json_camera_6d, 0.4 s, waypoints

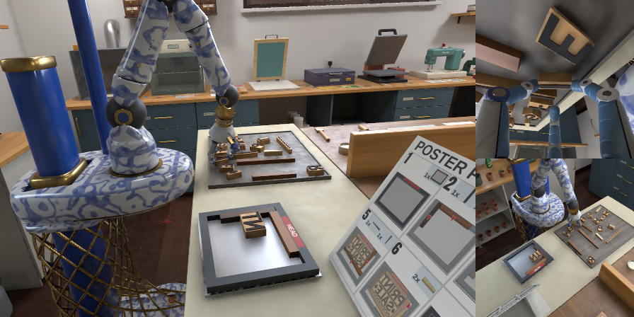R -69 -11 1107, -14 74 66, -99 -13 -7, 53, tips 0 -36 146, 30 19 147, -28 16 145. Base. Camera 452, -4 -92 -39
{"arm": {"position": [-0.069, -0.011, 1.107], "rotation": [-0.033, 0.663, -0.748, -0.989, -0.129, -0.070], "gripper": 0.053, "thumb": [0.000, -0.036, 0.146], "index": [0.030, 0.019, 0.147], "middle": [-0.028, 0.016, 0.145]}, "base": [0.000, 0.000, 0.000]}

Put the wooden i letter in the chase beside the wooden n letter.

{"arm": {"position": [-0.069, -0.020, 1.104], "rotation": [-0.033, 0.663, -0.748, -0.989, -0.129, -0.070], "gripper": 0.038, "thumb": [0.000, -0.032, 0.145], "index": [0.028, 0.015, 0.146], "middle": [-0.028, 0.016, 0.145]}, "base": [0.000, 0.000, 0.000]}
